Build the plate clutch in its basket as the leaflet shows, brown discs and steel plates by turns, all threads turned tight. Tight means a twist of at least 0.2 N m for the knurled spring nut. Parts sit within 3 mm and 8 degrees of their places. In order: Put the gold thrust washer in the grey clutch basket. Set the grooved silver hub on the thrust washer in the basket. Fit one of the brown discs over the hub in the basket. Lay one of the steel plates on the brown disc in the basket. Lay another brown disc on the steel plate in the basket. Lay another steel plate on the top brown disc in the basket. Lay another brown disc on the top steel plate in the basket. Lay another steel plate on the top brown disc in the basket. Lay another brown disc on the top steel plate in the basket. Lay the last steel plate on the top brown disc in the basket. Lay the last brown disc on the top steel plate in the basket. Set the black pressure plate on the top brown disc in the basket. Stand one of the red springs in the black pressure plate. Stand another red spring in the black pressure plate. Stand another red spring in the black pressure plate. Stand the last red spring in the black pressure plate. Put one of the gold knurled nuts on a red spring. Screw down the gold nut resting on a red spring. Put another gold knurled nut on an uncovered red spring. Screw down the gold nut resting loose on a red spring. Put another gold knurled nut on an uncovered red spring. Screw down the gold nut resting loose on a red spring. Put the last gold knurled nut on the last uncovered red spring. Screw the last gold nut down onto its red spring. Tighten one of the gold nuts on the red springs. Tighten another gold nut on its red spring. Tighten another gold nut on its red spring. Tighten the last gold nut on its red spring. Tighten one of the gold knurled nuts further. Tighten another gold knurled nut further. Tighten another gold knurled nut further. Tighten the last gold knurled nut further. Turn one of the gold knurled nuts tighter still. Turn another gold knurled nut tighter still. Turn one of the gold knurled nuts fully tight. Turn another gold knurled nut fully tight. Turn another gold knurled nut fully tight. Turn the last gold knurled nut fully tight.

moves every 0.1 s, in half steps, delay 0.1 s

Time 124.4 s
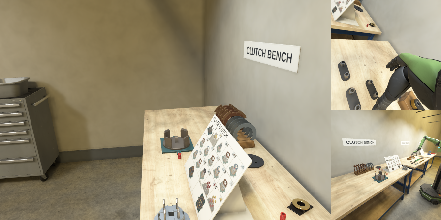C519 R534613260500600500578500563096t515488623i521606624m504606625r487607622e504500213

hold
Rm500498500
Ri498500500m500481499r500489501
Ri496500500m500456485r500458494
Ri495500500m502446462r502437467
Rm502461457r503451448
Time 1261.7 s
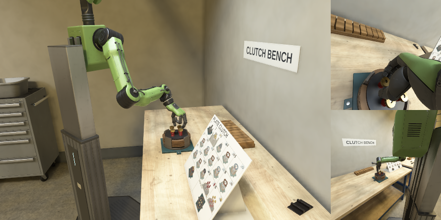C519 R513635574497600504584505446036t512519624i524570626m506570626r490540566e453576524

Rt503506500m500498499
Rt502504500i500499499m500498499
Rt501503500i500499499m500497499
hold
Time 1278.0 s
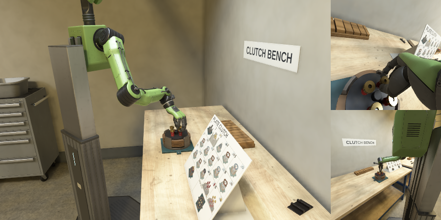C519 R514636562501600499572499430014t517533623i526564626m502561624r490543556e454571519

hold
hold
R495500503500508500500t504528487m501485493
R495502503500516500500t503527488i493477491
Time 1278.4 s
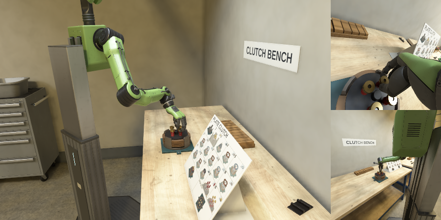C519 R513636561501600499571499429014t518534623i527565626m504561625r490543556e454572519

R493502506500518500500t503526488i493476490m501486493
R491500506500516502500t504526489i494477491m501486494
Ri495478491
Ri494476490m501485493
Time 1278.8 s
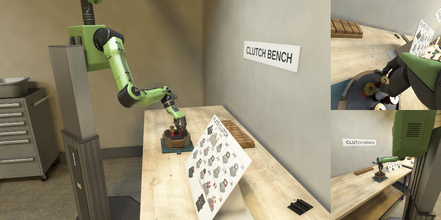C519 R514636561501600499563499422015t516534623i527564626m505562625r490543556e454574522

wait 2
R499498502500500500500
Rt503525490i491476490
R497498503
Rt504527488i493478491m499487494
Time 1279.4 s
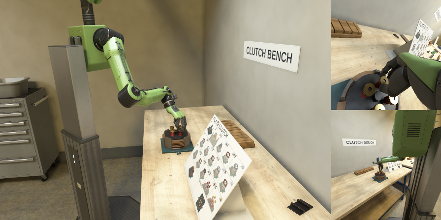C519 R514636561501600499562498422015t517533624i528563626m506562625r490543556e454574522

hold
Ri495476490m499489495
R499498502500500500500
hold
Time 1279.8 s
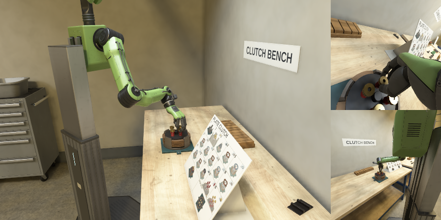C519 R514636561501600499562498422016t517532624i525565626m506560624r490543556e454574522

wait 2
Rt503524491i499479493m500491497
Rt501511497i500491498m500496499
Rt500499500i499501500m500501500
Rt500498500i499502500m500502500
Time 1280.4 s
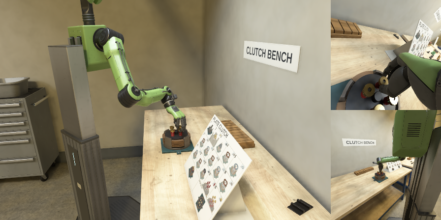C519 R514636561501600498562498422017t517531624i523566626m505561625r490543556e454574522

Rt500497499i499503499m500503499
Rt500497500i499503500m500503500
Rt500497500i499502500m500503500
hold
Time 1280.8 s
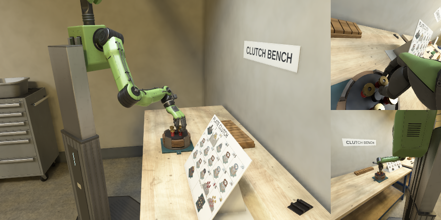C519 R513636561501600498562498422026t516527624i521570626m505565625r490543556e454574522

Ri501499499r500499503
Rt499499500i502498499m501501500r500499505
Rr500499505
Rr500499505
Ri500499500
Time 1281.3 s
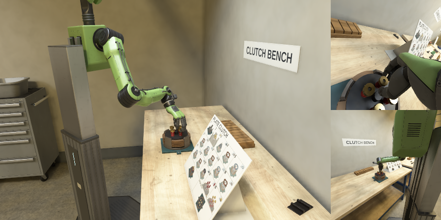C519 R513636561501600498562498422027t516526624i523569625m506566625r490542560e454574522

Rr500499502
R502500500500496500500i500498500
R506502499500490500500
R506502499500480500500
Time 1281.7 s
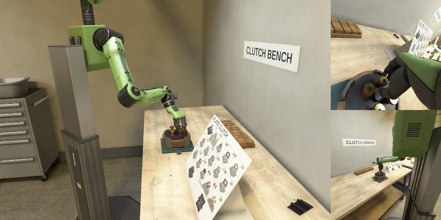C519 R514636561501600498563498422027t516526624i523568626m506567625r490540564e454574522

R502500500500472500500i501500500
R500498500500466500500m500501500r500500501
R500500502502462500500r500500502
R500500502502464500500
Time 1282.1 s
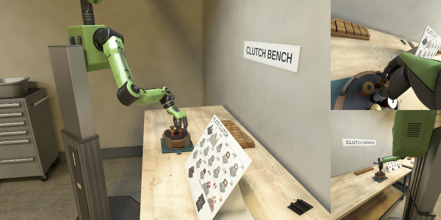C519 R515636561501600499576498435026t516526624i524567626m506567625r490540564e454570518

R498500500500466500500
R498500500500474500500r500500501
R499500502500482500500
R500500502500490500500
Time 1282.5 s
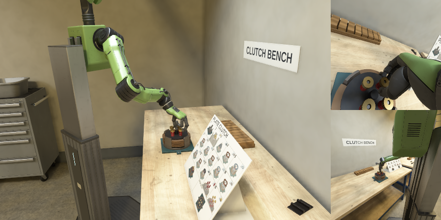C519 R514636561501600499589498455027t516526624i524567626m506567625r490540566e455563512

hold
hold
Rt499501501i500497500m500499501
Rt499504501i500494500m500496501
hold
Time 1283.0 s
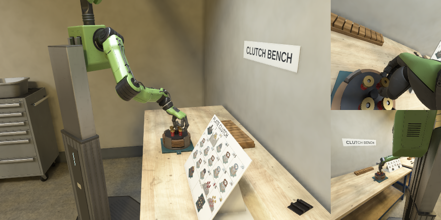C519 R515636561501600499591498459026t515526624i524567626m506567625r490540566e455562511

Rt500506500i500499500m500494500
Rt501509497i499495498m500496498r500500499
Rt502519494i498490497m500492496r500500497
Rt502522492i498488496m500490495
Rt502519494i498489497m500491496r500500497
Rr500500497
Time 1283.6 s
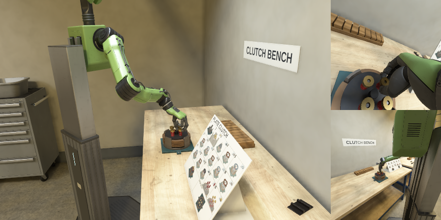C519 R515636561501600499591498459018t515530624i524563625m506563625r490540563e455562511

hold
Rr500500497
Rt501520493i498489496
R495498503t501521492m499491496r500501497
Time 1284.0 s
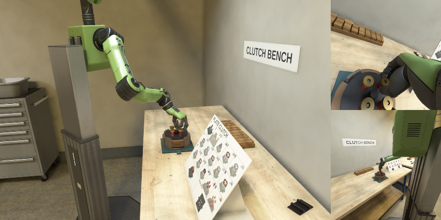C519 R515636561501600499591498459018t515530624i524563626m507563625r490540560e455562511

R489498505500498502500t502523492i498488496m499490496
R487498505t502525491i498485495m499488495r500501498
Rt503527489i497482493m500485493r500501498
R491498504t503529487i496479492m500482491
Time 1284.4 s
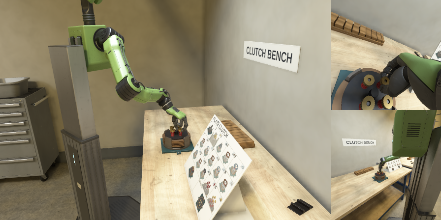C519 R514636561501600499592499460017t515533624i525565626m505565626r490542557e455562511

Rt503530486m500481491r500501499
hold
Ri495479492
hold
R493500504500506500500
R495500503500514500500
R493500504500518500500
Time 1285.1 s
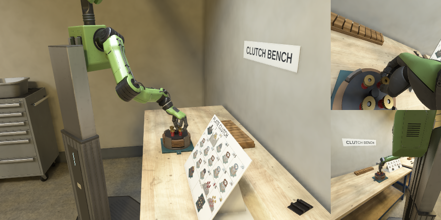C519 R514636562501600499590499457016t515533624i525564626m506565625r490543556e455563511

R491500506500516502500
R489500505502510501500
R491498504
R491498504500502500500
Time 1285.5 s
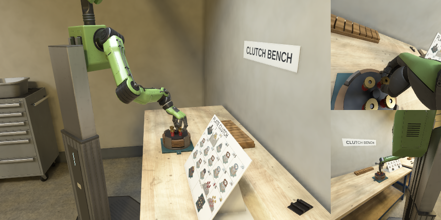C519 R514636562501600500586499449016t514534623i524565626m506566626r490543556e454566514

hold
hold
R493500504500508500500
R494500501500516500500
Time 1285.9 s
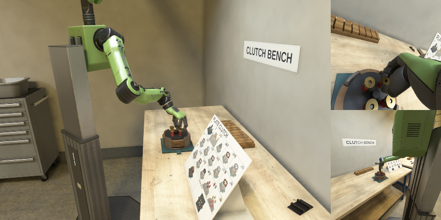C519 R514636562501600500586499448016t513534623i524565626m506566626r490543556e454566514

R493500504500518500500
R491500504500514502500
R491500504500508502500t507528487m499479490
hold
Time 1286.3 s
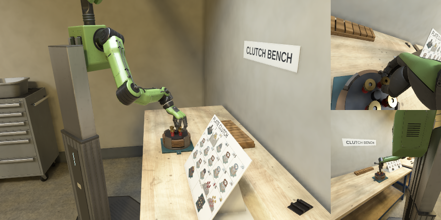C519 R514636562501600500580499440016t512534623i524564626m506566626r490543556e454569516

hold
R492500502500508500500
R494500501500516500500
R493500504500520500500
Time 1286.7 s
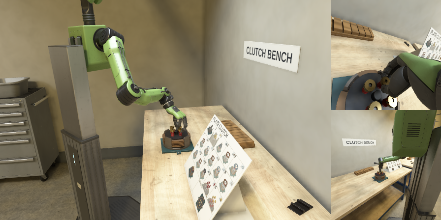C519 R514636562501600500577499437016t512534623i524564626m506566625r490543556e454570517

R489500505500516502500t509529487
R488498503500510502500
hold
Rt511528487i496479491
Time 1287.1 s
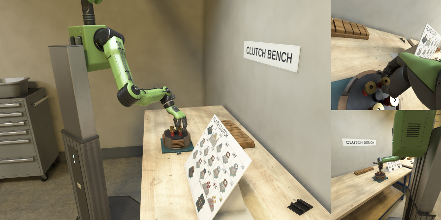C519 R514636562501600500572499430016t511534623i524563626m506566625r490543556e454572520

hold
R490500502500504500500
R493500504500510500500
R495500503500516500500
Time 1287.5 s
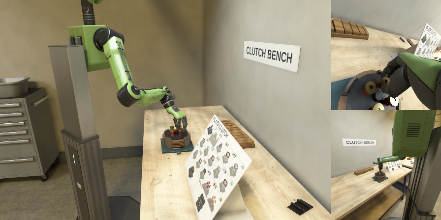C519 R514636562501600500571499429016t512534623i525563625m506566625r490543556e454572520

R493500504500518500500
R491498504500516500500
R489498505500510502500t512529488
R489498505500506502500
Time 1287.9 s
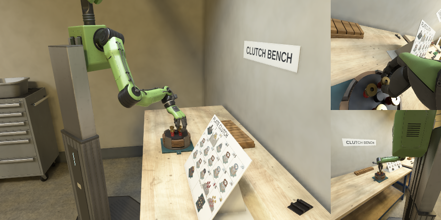C519 R514636562501600500563499422016t512534623i525563625m506566626r490543556e454574523

hold
hold
R495496503500500500500
Rt512528487m499477489
R494498501
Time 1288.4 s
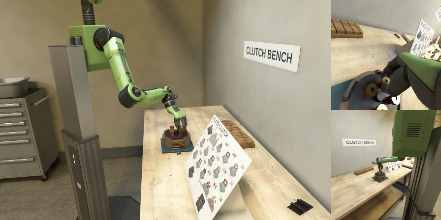C519 R514636562501600500563499422016t512534623i525563625m506567626r490543556e454575523

hold
R497498503500500500500
Rt513529486
hold
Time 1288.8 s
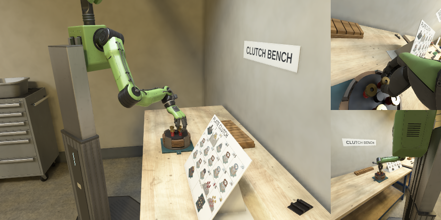C519 R514636562501600499564499423016t513533624i525563625m507566625r490543556e454574523

hold
R499498502500500500500
hold
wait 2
Rt511525490i496484494m498482492
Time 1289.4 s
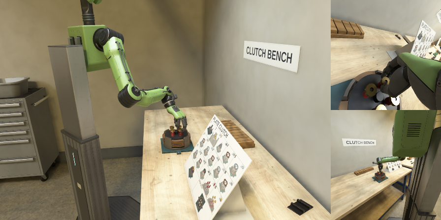C519 R515636562501600499564499424017t514533624i524563625m506566625r490543556e454574523

Rt504510497i498494498m499493497
Rt500499500i500501500m500501500
Rt500498500i501502500m501502500
Rt501497500i500503500m501502500
Rt501497500m501502500
Ri500501500
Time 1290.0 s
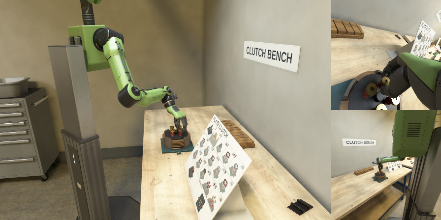C519 R514636562501600499564499423023t513530624i525566625m507570626r490543556e454574523

Rm500500499
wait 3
R501500496
R500500492498496499500
R500500492498484500500t500498500r500499502
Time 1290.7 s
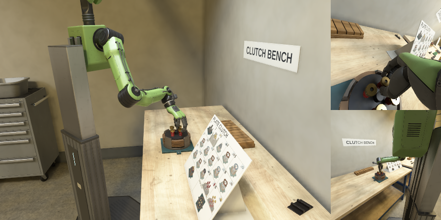C519 R514636562501600499564498423025t514528624i525567625m508570625r490543556e454574523

R499500496500472500500t501498500i499500500m499498500r500499505
R500500500500466500500r500499505
R500500500500462500500m499498500r500499505
R500500502500462500500t500499501r500499504
